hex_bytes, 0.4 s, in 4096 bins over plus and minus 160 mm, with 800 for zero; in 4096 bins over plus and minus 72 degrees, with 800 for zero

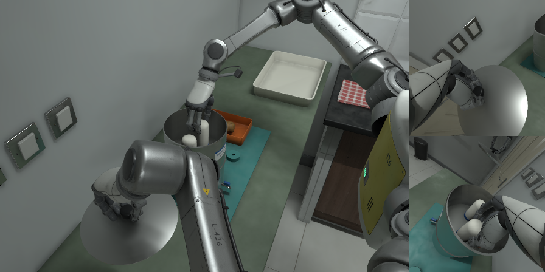R -4 671 840, 0 100 1, -53 1 -85, 45, tips 13 20 134, 25 81 136, 7 81 135, -11 46 60. L -155 556 411, 0 100 0, 83 0 -56, 22, tips 15 -30 134, 25 -68 135, 7 -68 136, -11 -63 131. Base. Camera 1775, 0 65 76, 100 -1 0

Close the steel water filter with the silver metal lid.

7F57F68048017F82DC8437FF7E17FF7FE8198007FF81A8068008008008067FD7FF800800800ED9800800800800800800800800800800800800800800800
